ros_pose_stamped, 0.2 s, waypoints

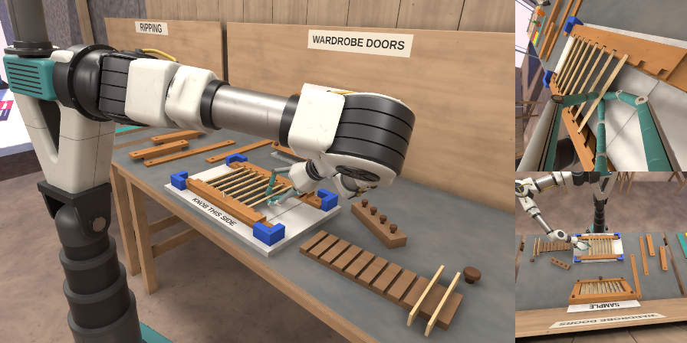R 436 -255 45, 18 71 -68, -16 -66 -73, 9, tips 0 -12 200, 8 6 200, -8 6 200. Base. Camera -351 -692 549, 77 47 -42, 53 -85 0
pose: {position: {x: 0.4355, y: -0.2553, z: 0.0450}, orientation: {x: -0.910, y: 0.113, z: -0.052, w: 0.396}}
gripper: {position: 0.0086}
thumb: {thumb_x: 0.0000, thumb_y: -0.0120, thumb_z: 0.2004}
index: {index_x: 0.0082, index_y: 0.0057, index_z: 0.1997}
middle: {middle_x: -0.0084, middle_y: 0.0057, middle_z: 0.1999}
base: {forward: 0.0000, left: 0.0000, turn_left: 0.000}

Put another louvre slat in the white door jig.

pose: {position: {x: 0.4278, y: -0.2807, z: 0.0741}, orientation: {x: -0.914, y: 0.113, z: -0.046, w: 0.388}}
gripper: {position: 0.0151}
thumb: {thumb_x: 0.0000, thumb_y: -0.0155, thumb_z: 0.2005}
index: {index_x: 0.0129, index_y: 0.0078, index_z: 0.1997}
middle: {middle_x: -0.0130, middle_y: 0.0078, middle_z: 0.1999}
base: {forward: -0.0001, left: -0.0001, turn_left: 0.000}
